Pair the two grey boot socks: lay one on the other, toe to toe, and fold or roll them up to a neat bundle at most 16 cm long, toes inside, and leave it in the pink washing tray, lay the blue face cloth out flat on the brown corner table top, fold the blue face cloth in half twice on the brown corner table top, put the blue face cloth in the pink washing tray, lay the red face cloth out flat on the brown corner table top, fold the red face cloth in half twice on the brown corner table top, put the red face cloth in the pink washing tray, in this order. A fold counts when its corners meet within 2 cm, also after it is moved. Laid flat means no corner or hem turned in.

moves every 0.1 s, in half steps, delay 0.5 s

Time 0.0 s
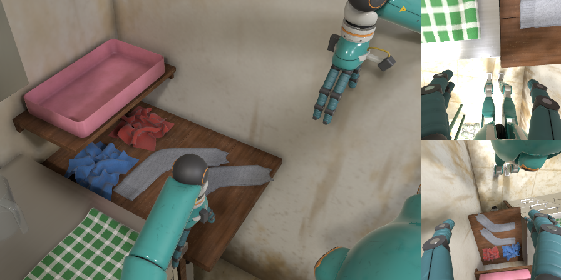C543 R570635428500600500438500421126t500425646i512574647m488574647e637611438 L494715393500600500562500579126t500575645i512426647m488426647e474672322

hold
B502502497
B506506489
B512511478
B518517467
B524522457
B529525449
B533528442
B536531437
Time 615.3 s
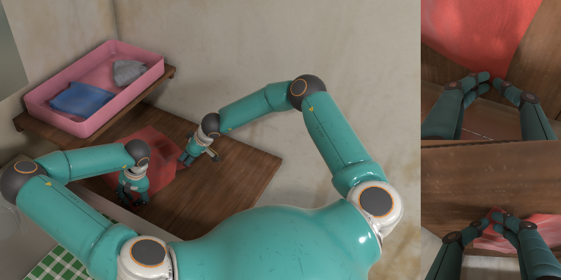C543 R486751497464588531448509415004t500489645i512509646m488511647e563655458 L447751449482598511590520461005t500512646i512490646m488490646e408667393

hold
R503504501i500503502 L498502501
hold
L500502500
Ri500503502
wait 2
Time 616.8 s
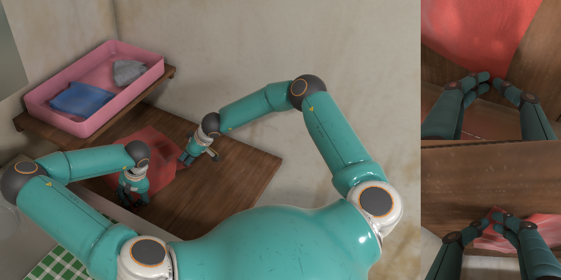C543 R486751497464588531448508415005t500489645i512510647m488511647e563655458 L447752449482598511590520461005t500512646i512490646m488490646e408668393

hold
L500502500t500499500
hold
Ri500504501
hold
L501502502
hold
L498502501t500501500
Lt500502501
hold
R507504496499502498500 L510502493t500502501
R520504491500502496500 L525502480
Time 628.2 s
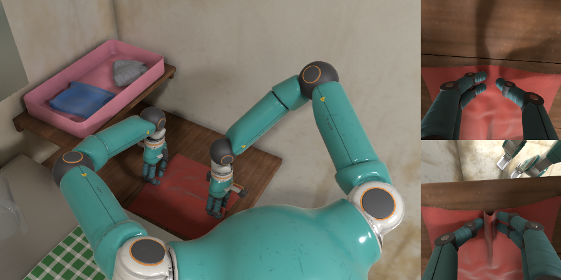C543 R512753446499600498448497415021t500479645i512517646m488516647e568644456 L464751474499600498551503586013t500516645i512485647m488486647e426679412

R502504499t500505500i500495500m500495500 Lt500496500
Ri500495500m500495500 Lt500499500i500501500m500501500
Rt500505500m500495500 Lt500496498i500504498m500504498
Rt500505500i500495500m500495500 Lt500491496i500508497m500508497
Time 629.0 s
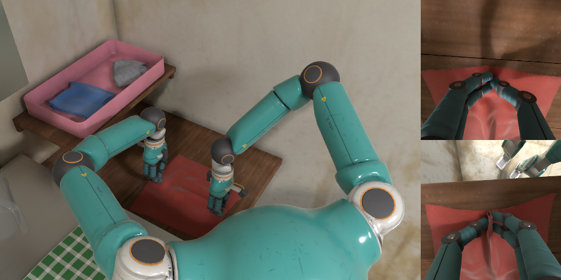C543 R512753446498600497448497415002t500488645i512508646m488506647e568645456 L464752474499600497551503586000t500507645i512495647m488495647e426679412

Rt500517492i500488494m500487493 L500490500500502500500t500511502i500488502m500488502
Rt500519491i500486494m500486493 L500482500502502499500t500522501i500475501m500475501
L500482500t500527501i500471501m500471501
Rt500517492 L501488502t500521500i500477500m500477500
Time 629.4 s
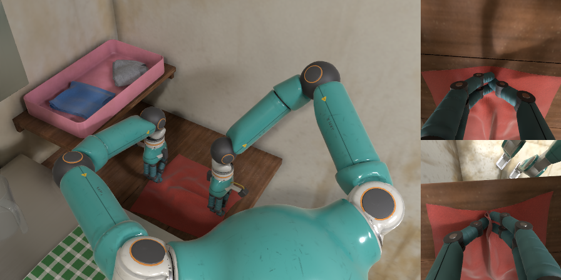C543 R512753446498600498448497415000t500488647i512506648m488504648e568644456 L464751474499600498551503586000t500504644i512498645m488498645e426679412

hold
L500500500
hold
hold
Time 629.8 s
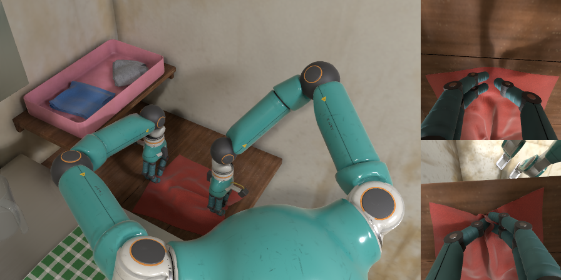C543 R512753446498600497448497415000t500490646i512503646m488503647e568645456 L464748474499600498551502586027t500523646i512479647m488479647e425677412

hold
hold
hold
hold
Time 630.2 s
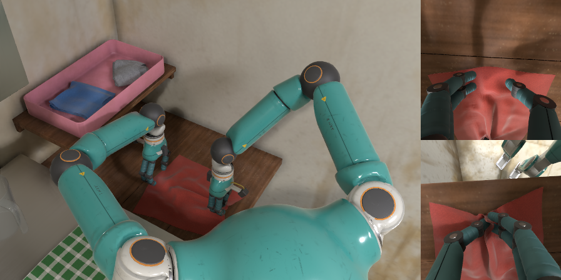C543 R512753446498600497448497415000t500490646i512502646m488503647e568645456 L464748474499600498551502586051t500535646i512466647m488466647e426677412

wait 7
L501500502
hold
hold
L498500501
hold
L500502500
L502510499502500499500
L504518495
L503522494
L503518496
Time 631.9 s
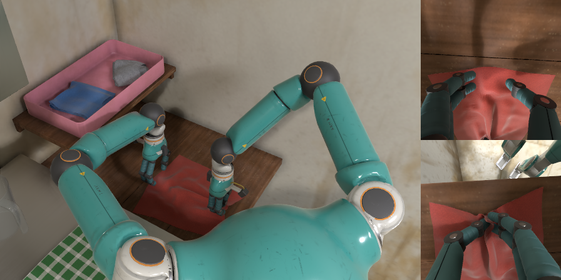C543 R512753446498600497448497415000t500490646i512502646m488503647e568645456 L464748474499600498551502586052t500535646i512466647m488466647e426677412

L502512499
hold
hold
hold
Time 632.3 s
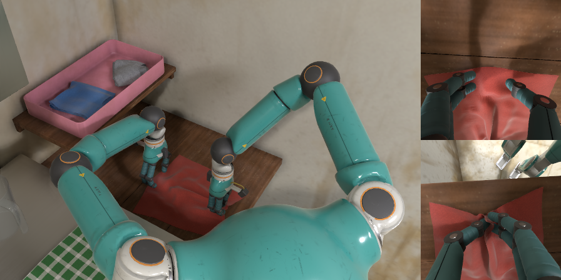C543 R512753446498600497448497415000t500490646i512502646m488503647e568645456 L464750473500600499551501586052t500535646i512466647m488466647e425678411

hold
L500502500
L500504500
hold
L500504500
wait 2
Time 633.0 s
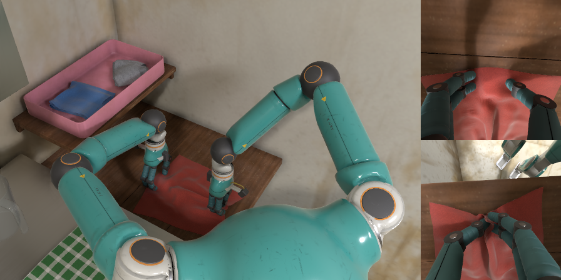C543 R512753446498600497448497415000t500490646i512502646m488503647e568645456 L464752473500600499551501586052t500535646i512466647m488466647e425679411

hold
hold
L500504500
hold
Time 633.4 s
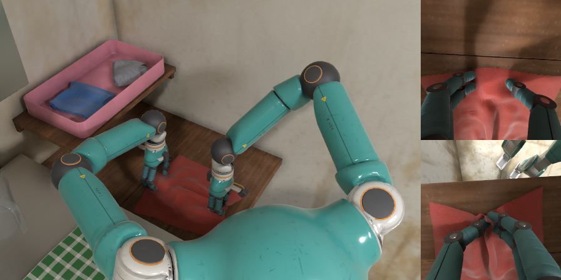C543 R512753446498600497448497415000t500490646i512502646m488503647e568645456 L464753473499600499551501586052t500535646i512466647m488466647e425680411

hold
hold
Lm500500499
L501504502
hold
L500504500
Li500501500m500500501
L500504500500500500500
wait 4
Lt500495500i500505500m500505500
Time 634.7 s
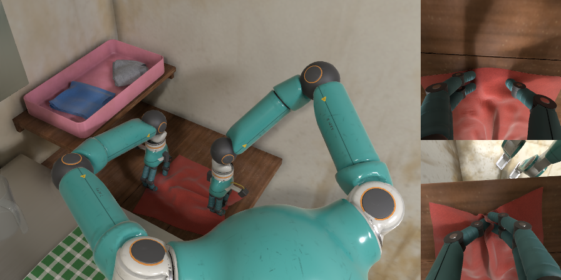C543 R512753446498600497448497415000t500490646i512502646m488503647e568645456 L465753473499600499551502586052t500535646i512466647m488466647e426680412

L500506500498498501500
Lt500495500i500505500m500505500
L498504501498500501500t500495500i500505500m500505500
Lt500495500i500505500m500505500
L499506498t500495500i500505500m500505500
L499506498498500501500t500495500i500505500m500505500
Lt500495500i500505500m500505500
Lt500494500i500505500m500505500
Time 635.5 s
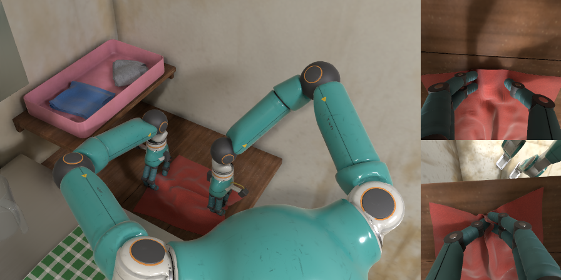C543 R513753446498600497448497415000t500490646i512502646m488503647e568645456 L465753473499600498551502586044t500532646i512470647m488470647e426680412

L496506497496500502500t500494500i500505500m500505500
Lt500494500i500505500m500505500
L499506498496500502500t500494500i500505500m500505500
L499506498496500502500t500494500i500505500m500505500
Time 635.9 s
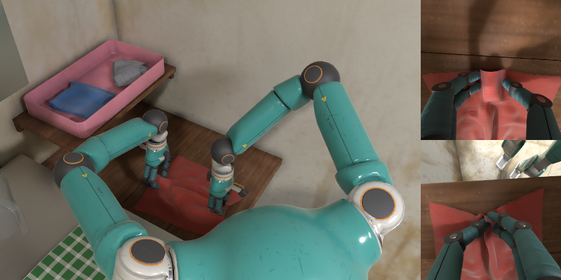C543 R513753446498600497448497415000t500490646i512502646m488503647e568645456 L465753473498600498551502586036t500529646i512475647m488475647e426680412

L498506496495500503500t500494500i500505500m500505500
L496506497t500494500i500505500m500505500
L497506499496500502500t500494500i500505500m500506500
Lt500494500i500505500m500506500
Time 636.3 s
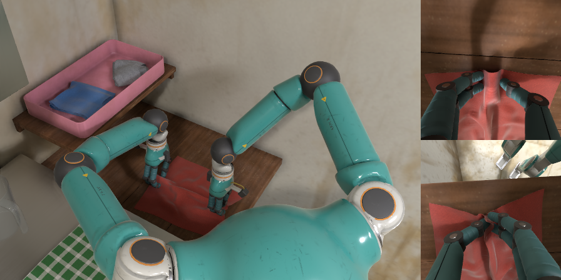C543 R513753446498600497448497415000t500490646i512502646m488503647e568645456 L465753473498600497551503586026t500524646i512480647m488481647e427680412

Lt500494500i500505500m500506500
Lt500494500i500505500m500506500
L496504497t500494500i500505500m500506500
Lt500494500i500505500m500506500
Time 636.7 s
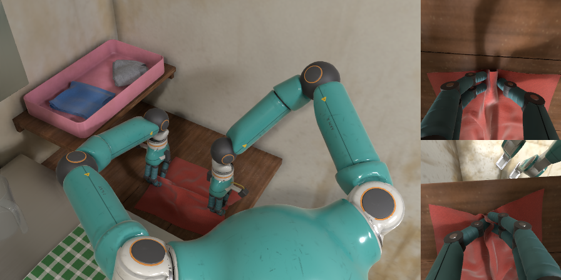C543 R513753446498600497448497415000t500490646i512502646m488503647e568645456 L465753473497600496551505586015t500519646i512486647m488486647e428680413

Lt500493499i500506500m500506499
Lt500492499i500506500
Lt500493497i500505498m500507497
Lt500486494i500510495m500512495
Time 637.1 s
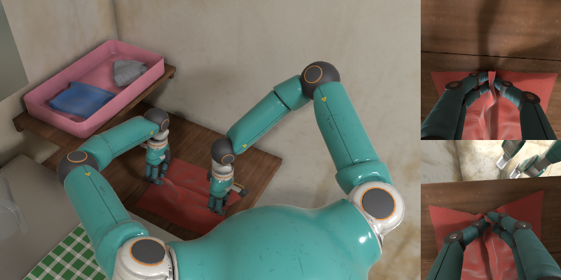C543 R513753446498600497448497415000t500490646i512502646m488503647e568645456 L465753473497600495551506586002t500512646i512492647m488493647e428680413

Lt500481490i500515492m500517492
Lt500480490
hold
hold
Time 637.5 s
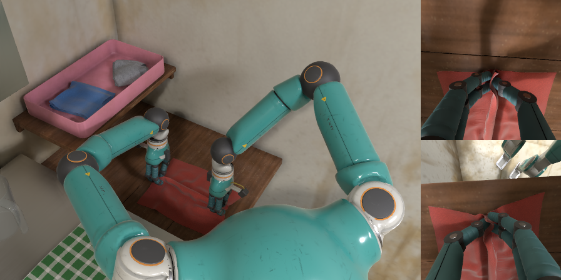C543 R513753446498600497448497415000t500490646i512502646m488503647e568645456 L465753473497600495551506586000t500510648i512494648m488495648e428679413

hold
hold
R506480503501500497500 L505480504502500499500
R512452509504500495500 L510452510504500498500
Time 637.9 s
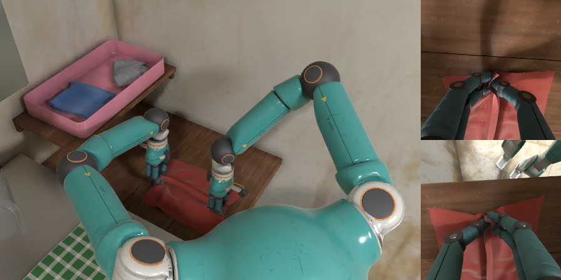C543 R513753446498600497448497415000t500490646i512502646m488503647e568645456 L465753473497600495551506586000t500509646i512495647m488497648e428680413

R518424517509500495500 L517424518509500495500
R527412524511500494500 L527414524511500494500
R539416538513500491500 L540418537514500492500
R551430552515500490500 L552430549515500490500
R555440557517500489500 L555440557515500490500
R555444557517500489500 L555444557518500491500
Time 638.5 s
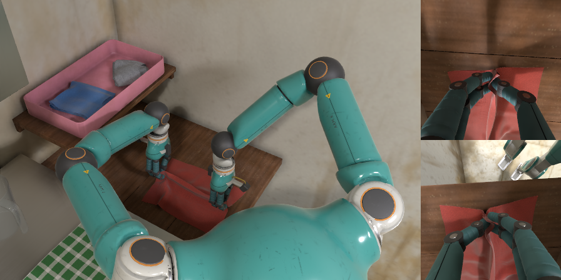C543 R515743448500600501448501415000t500490646i512502646m488503647e572638454 L467743476499600498551502586000t500509646i512495647m488497648e428675413

R549450549515500490500 L550450550516500491500
R541458542513500491500e528472480 L541458542514500492500
R532468535511500494500 L533468532511500494500
R523476526507500496500 L525476525509500495500
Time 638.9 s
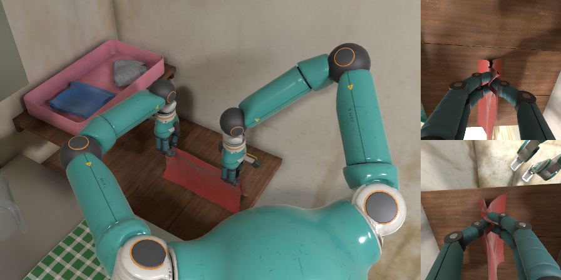C543 R524728457506599510448512415000t500490646i512502646m488503647e580629451 L476728484505600508551491586000t500509646i512495647m488497648e431670416

R514488513 L514488513
R505496504502500499500
R500500500502500499500 L500500500
hold
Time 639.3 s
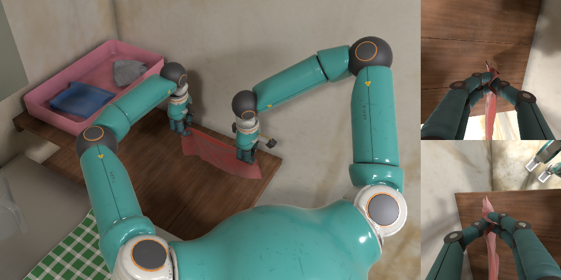C543 R535717469513597522449525417000t500490646i512502646m488503647e591622446 L487717496511597519550478584000t500509646i512495647m488497648e441665421

hold
hold
hold
hold
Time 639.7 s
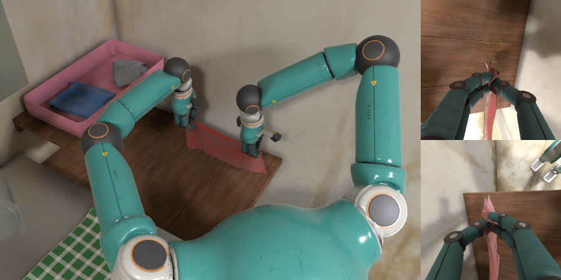C543 R537715470514596524450527418000t500490646i512502646m488503647e592621445 L489715497512597521550475583000t500509646i512495647m488497648e443665421

hold
R489512483504500498500 L488512486504500495500
R478524464509500495500 L476524468508500494500
R467534447514500492500 L462534450511500492500
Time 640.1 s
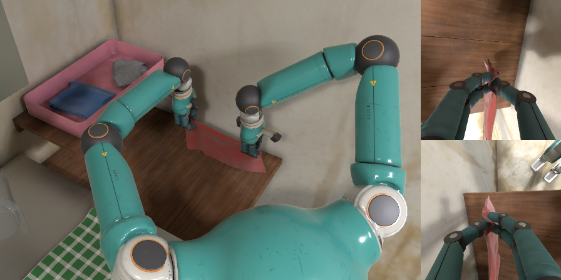C543 R537715470514596524450528418000t500490646i512502646m488503647e592621445 L489715498512597521550475583000t500509646i512495647m488497648e443665421

R462542438516500491500 L459540440515500490500
R461550435511500492500i500490495 L460548438511500492500
R463552436509500495500 L462552438509502495500
R465554439507500496500 L463554440507502496500
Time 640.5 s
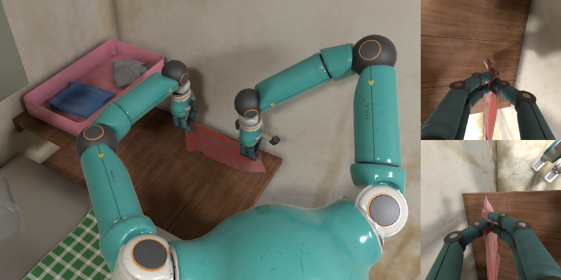C543 R535718467516595527450531419000t500490646i512502646m488503647e587620445 L487718494514596524549472583000t500509646i512495647m488497648e436667418

R465554439505500497500 L463554440504500495500
R465554439e416530479 L463556440
R466556441 L465556439502500499500e460514447
R467554443500500500500 L466554441
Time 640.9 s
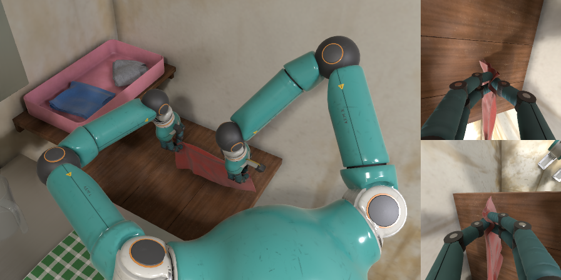C543 R527726455521591535452541422000t500490646i512502646m488503647e571621444 L479726483519593532547462580000t500509646i512495647m488497647e421671408

R468550445 L466550446
R471544450e442534472 L468546449
R475534454e435502437 L473534453
R479520461e444484426 L477518462e491498475
